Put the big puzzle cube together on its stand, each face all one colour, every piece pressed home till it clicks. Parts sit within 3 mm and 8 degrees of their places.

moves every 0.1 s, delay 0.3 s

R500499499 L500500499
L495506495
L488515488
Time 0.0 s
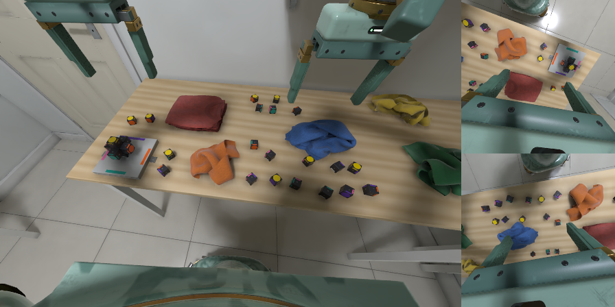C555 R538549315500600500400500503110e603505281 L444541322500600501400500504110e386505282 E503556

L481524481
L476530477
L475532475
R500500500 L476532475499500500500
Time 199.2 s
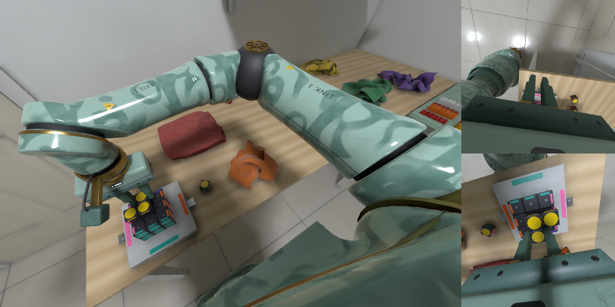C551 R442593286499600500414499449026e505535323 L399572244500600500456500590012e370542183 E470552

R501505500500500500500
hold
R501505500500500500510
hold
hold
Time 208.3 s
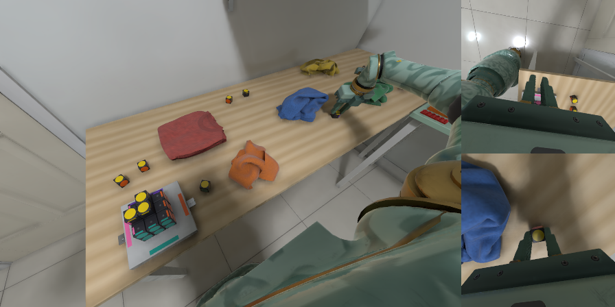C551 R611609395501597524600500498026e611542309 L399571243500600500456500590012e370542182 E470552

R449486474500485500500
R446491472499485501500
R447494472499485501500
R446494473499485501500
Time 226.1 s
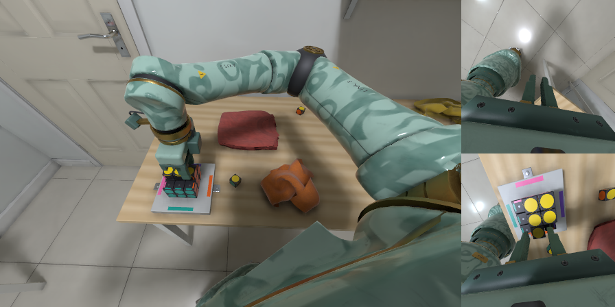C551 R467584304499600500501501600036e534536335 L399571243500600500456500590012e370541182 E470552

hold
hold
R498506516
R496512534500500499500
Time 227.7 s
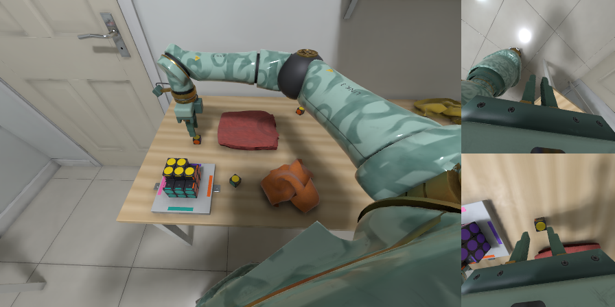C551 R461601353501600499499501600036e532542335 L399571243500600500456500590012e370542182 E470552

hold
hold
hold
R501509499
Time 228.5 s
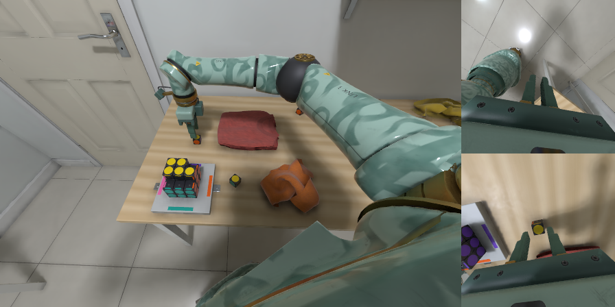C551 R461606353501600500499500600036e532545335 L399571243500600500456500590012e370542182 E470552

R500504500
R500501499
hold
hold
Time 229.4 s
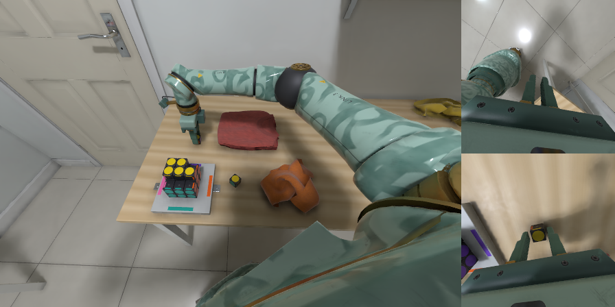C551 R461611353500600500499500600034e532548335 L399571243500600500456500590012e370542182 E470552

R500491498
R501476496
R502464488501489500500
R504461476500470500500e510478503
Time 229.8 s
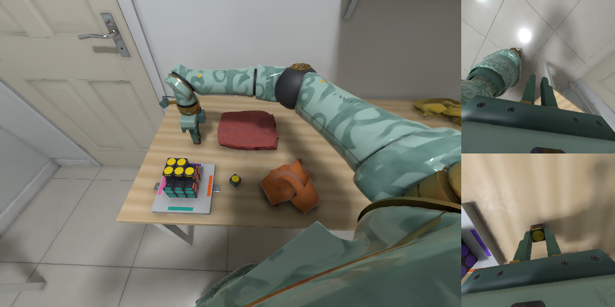C551 R462609352501600500499500600026e532547335 L399571243500600500456500590012e370542182 E470552

R506465466499459500500
R507469459499455500500
R507473455500455499500
R508474453500454499500
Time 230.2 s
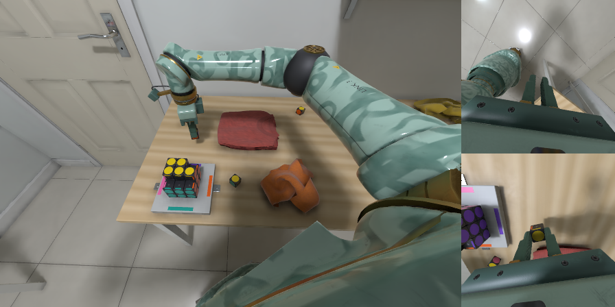C551 R463594343500600501462499593026e537538336 L399571243500600500456500590012e370542182 E470552

R508477453499454499500
R508480453499455499500
R507490461500461499500
R504505474500470499500
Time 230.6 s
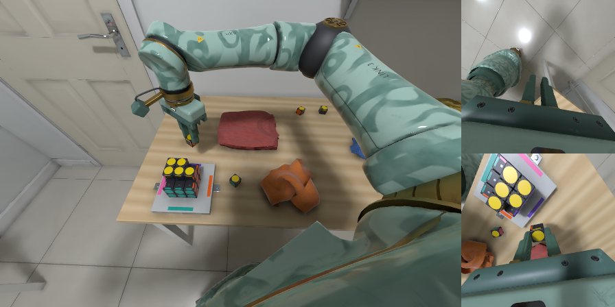C551 R467582323500600501412500547026e539528336 L399571243500600500456500590012e370542182 E470552

R502511488499482500500
R501506496499492500500
hold
hold
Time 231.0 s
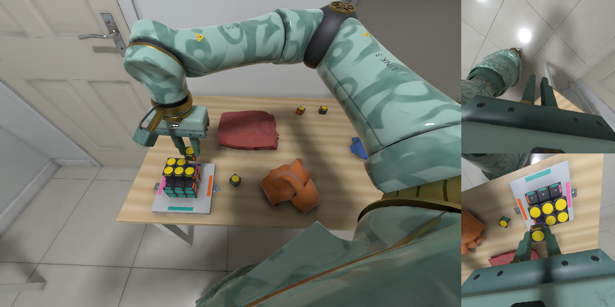C551 R469582312501600501400500503026e538525335 L399571243500600500456500590012e370542182 E470552

hold
hold
R499505500
R498511500500501500500
R498511499
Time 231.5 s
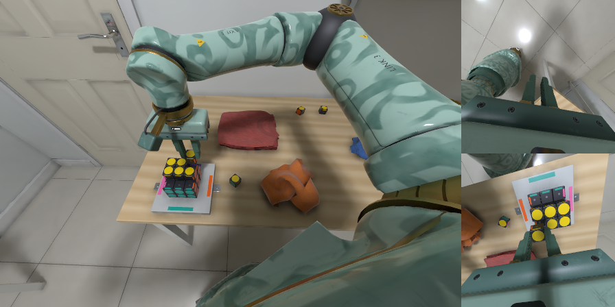C551 R469583311501600500400501501026e538526335 L399571243500600500456500590012e370542182 E470552

R498509498
R499508497
R499506498
R499503499
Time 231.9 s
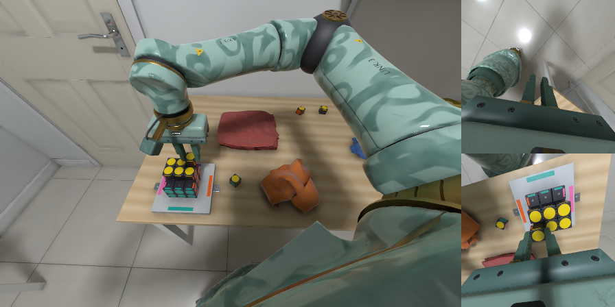C551 R468587311501600500400501502026e537528335 L399571243500600500456500590012e370542182 E470552

hold
hold
R500500500500500500510
hold
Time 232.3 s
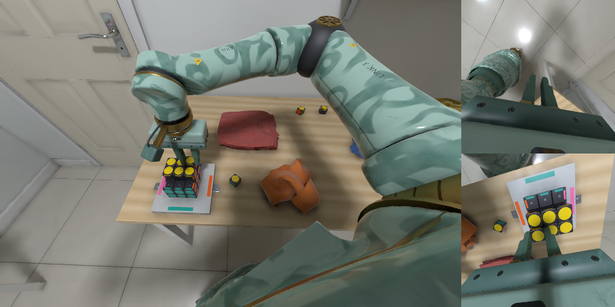C551 R467589311501600501400501502026e536529335 L399571243500600500456500590012e370542182 E470552

hold
R501499499
hold
R502497500
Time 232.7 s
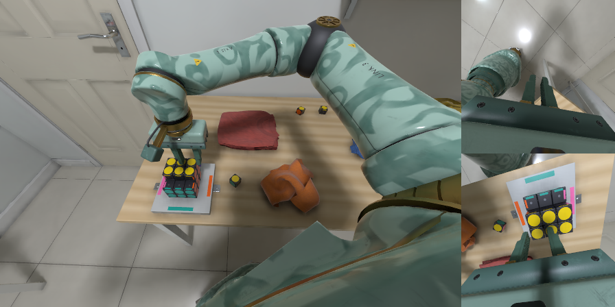C551 R467589311501600501400501502036e536529335 L399571243500600500456500590012e370542182 E470552

R505495500
R513496500500500501500e513503502
R518499500
R513504499
R504508499
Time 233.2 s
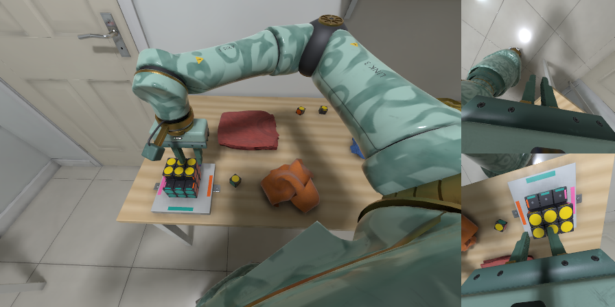C551 R469588311501600501400501502036e539530336 L399571243500600500456500590012e370541182 E470552

R500511499
R500513499
R500516500
R500516500
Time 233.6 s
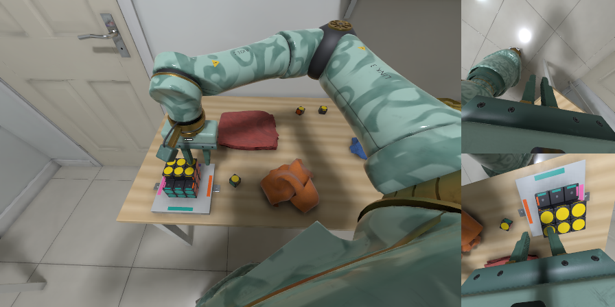C551 R473590311500600501400500502036e542531337 L399572244500600500456500590012e370542182 E470552

hold
R501514500
R501502500
R501487500
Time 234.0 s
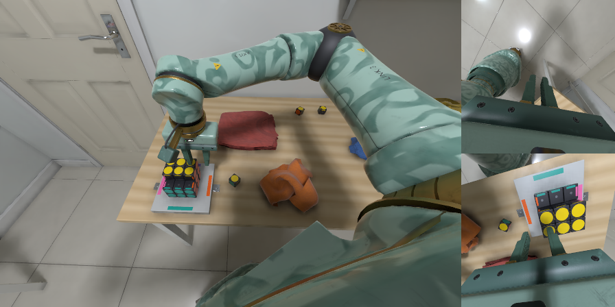C551 R472590312497600501400497502035e542532337 L399572244500600500456500590012e370542183 E470552

R501474500
R501469499
R501480499
R501492500
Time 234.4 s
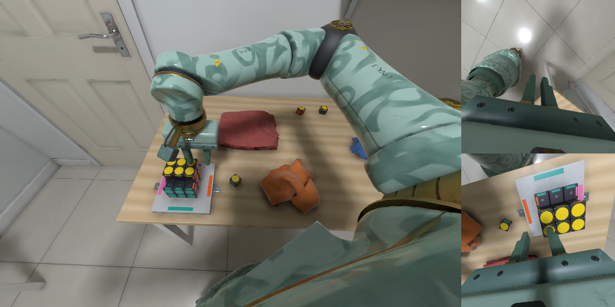C551 R473586311499600500400499502036e543528336 L399571243500600500456500590012e371541182 E470552

R500497501
hold
hold
hold
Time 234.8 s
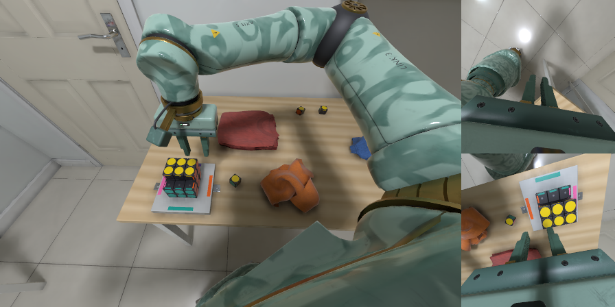C551 R473579311500600500400500502036e543524336 L399572243500600500456500590012e370542182 E470552

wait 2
R515502509499510500500
R530505519498521501500
R541506526498529501500
R545506529498533501500
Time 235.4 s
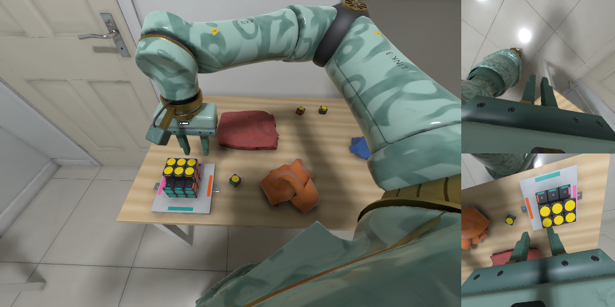C551 R474579312500600500400500504036e546525336 L399572243500600500456500590012e370542182 E470552

R546507530498535501500
R547507531498536501500
R547507532498536501500
R547507532498535502500
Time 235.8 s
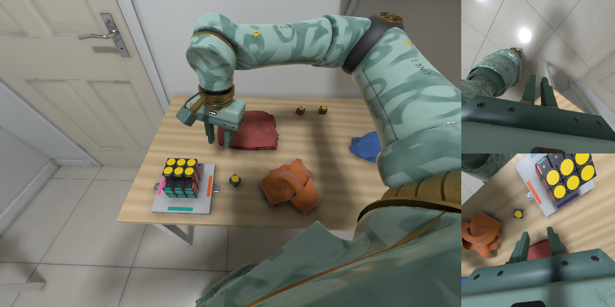C551 R492582324497600497412499548036e569530335 L399572243500600500456500590012e370542182 E470552

R547507532499535502500
R546506532499535502500
R546506533499535502500
R546507533500535502500
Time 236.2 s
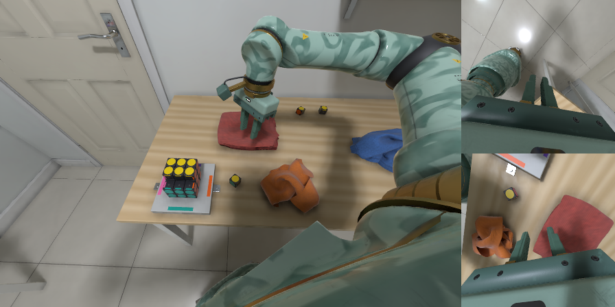C551 R513585339492600496451500587036e591535326 L399572243500600500456500590012e370542182 E470552

R547507533501535502500
R547506533501535502500
R547506534501535502500
R546506534501535502500
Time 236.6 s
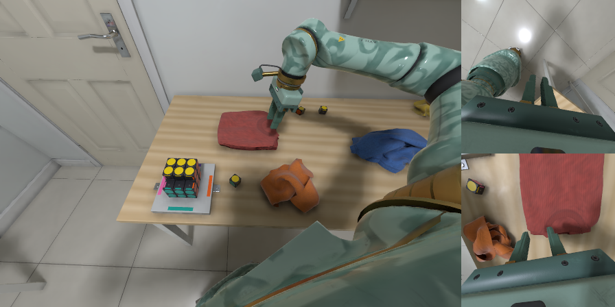C551 R533589354488599500503500600036e605538316 L399572243500600500456500590012e370542182 E470552

R546507534502535502500
R547507534502535502500
R548506534502535502500
R548506535503535501500
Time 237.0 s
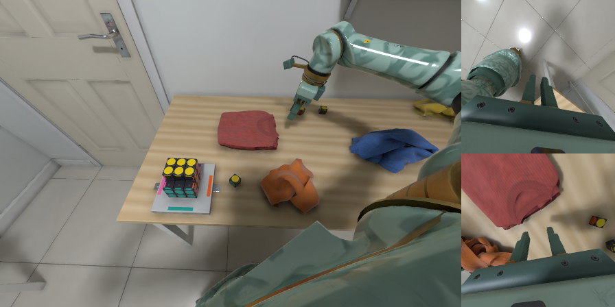C551 R554592369487599508554500584036e611539310 L399572243500600500456500590012e370542182 E470552

R547506535503535501500
R547507534503535500500
R548508534503535500500
R546509533503534500500
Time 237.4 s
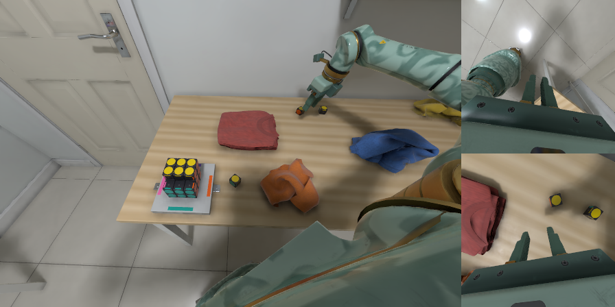C551 R575595385491598517590500544036e611540309 L399571243500600500456500590012e370542182 E470552

R534510525503527499500
R521512515502519499500
R509507508502509499500
R501502503501502499500
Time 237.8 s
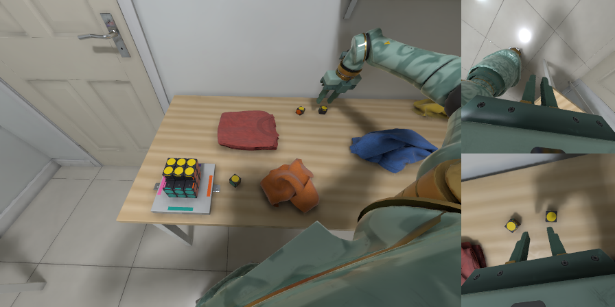C551 R596599399501597522600500493036e606541315 L399571243500600500456500590012e370542182 E470552

hold
hold
hold
hold
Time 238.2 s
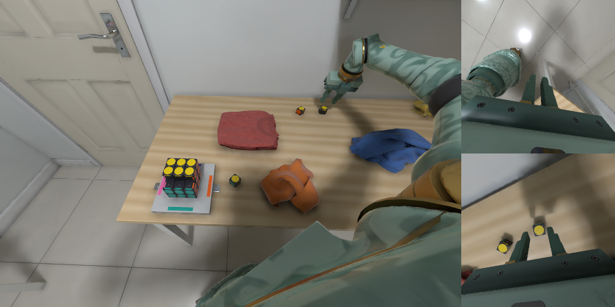C551 R600602402505597524598500481036e604542316 L399572243500600500456500590012e370542182 E470552

hold
hold
R500499500
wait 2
R501510500e499499501
R502520501
R502521501
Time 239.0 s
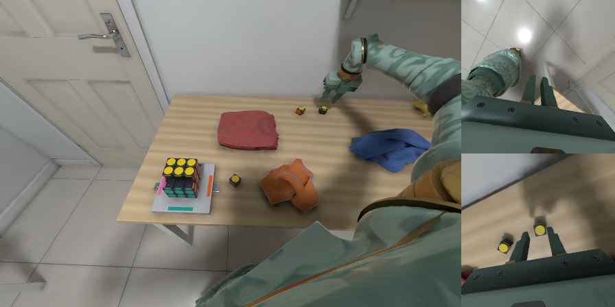C551 R599601402505597524598499481036e604542316 L399572243500600500456500590012e370542182 E470552

R501518500
R500512499
R500506499
hold
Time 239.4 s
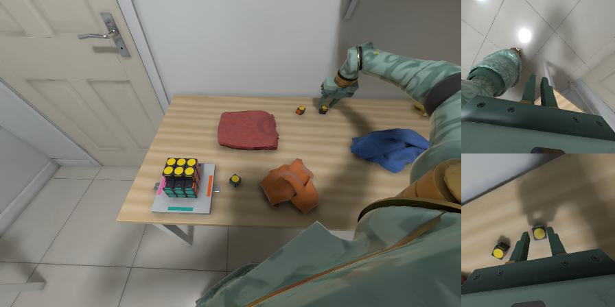C551 R600609402505597524598499481036e603544317 L399571243500600500456500590012e370542182 E470552

hold
hold
hold
hold
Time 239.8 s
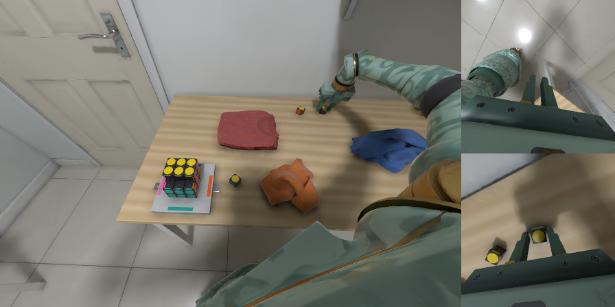C551 R600612402505597524598499481036e603544317 L399571243500600500456500590012e370542182 E470552

R501500499
hold
hold
hold
R500499500500500500464
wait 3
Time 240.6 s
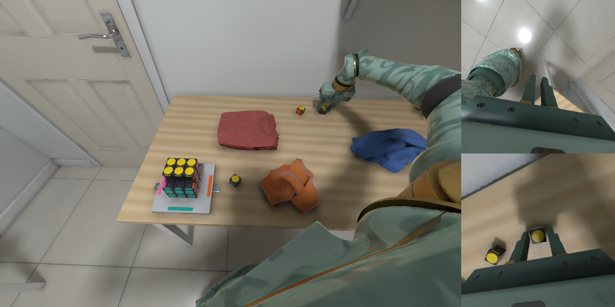C551 R600612402505597524598499481034e603544317 L399571243500600500456500590012e370542182 E470552

R498491499500499500500
R495474497500498500500
R482466491500490500500
R464472484500478500500
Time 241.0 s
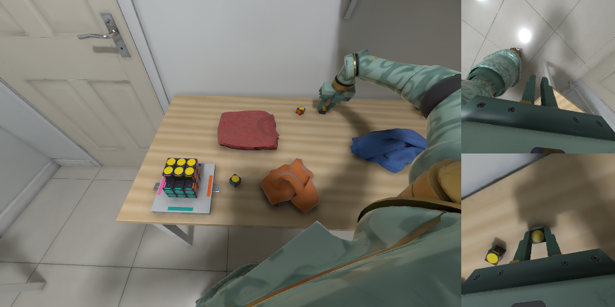C551 R599609402505597524598499482026e603544317 L399571243500600500456500590012e370541182 E470552

R451480479500471500500
R446488476499469501500
R444492475499468501500
R444493475500468500500
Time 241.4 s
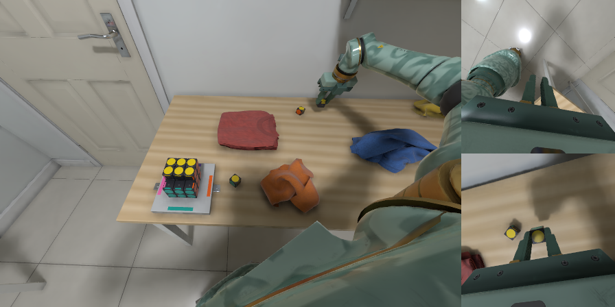C551 R586598396499597525599499510026e608540312 L399571243500600500456500590012e370542182 E470552

R443493473500467500500
R444493471499468501500
R445493469499468501500
R447493468499468500500
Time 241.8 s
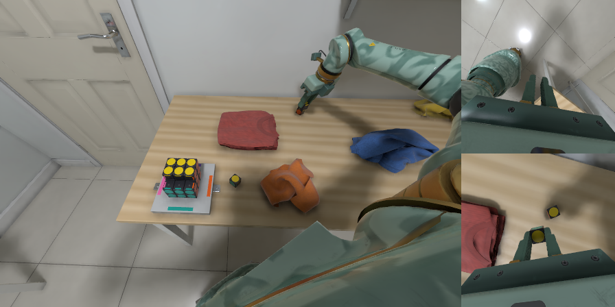C551 R561595385487597521583499555026e609540312 L399571243500600500456500590012e370542182 E470552

R447493466500467500500e489495512
R448493466500467501500e485495514
R449492466499468501500e481498517
R450493464499468500500e479498518
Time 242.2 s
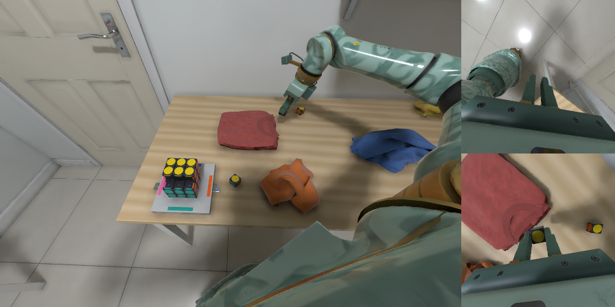C551 R538592370479597512547499588026e605539316 L399571243500600500456500590012e370541182 E470552

R452493463499468500500e476497519
R453493461499468500500
R454493460499468500500
R455492460500469501500
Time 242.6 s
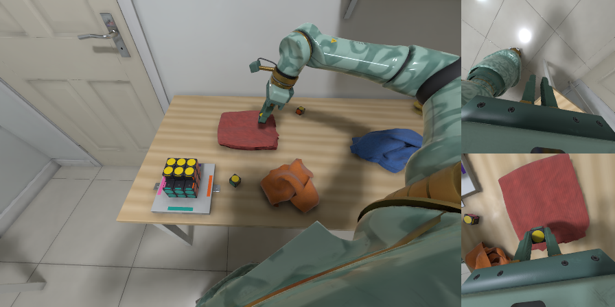C551 R516589355476597500500500600026e596538323 L399571243500600500456500590012e370542182 E470552

R456492460500469501500
R457493460499468500500
R458493459499469500500
R459492459500469501500
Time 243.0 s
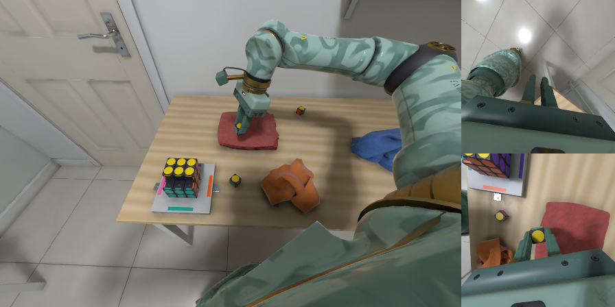C551 R496585336479597489453500588026e580536332 L399571243500600500456500590012e370541182 E470552

R460492457500469501500
R461493456500469500500
R463495456499469500500
R464496455499469500500
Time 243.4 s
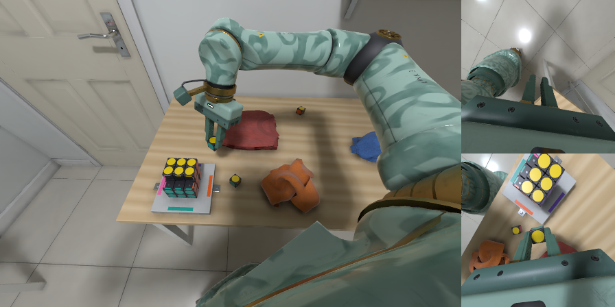C551 R478582317487597480417500555026e558533337 L399571243500600500456500590012e370541182 E470552

R470502462500472501500
R481510476500480501500
R491511488499488500500
R498506496
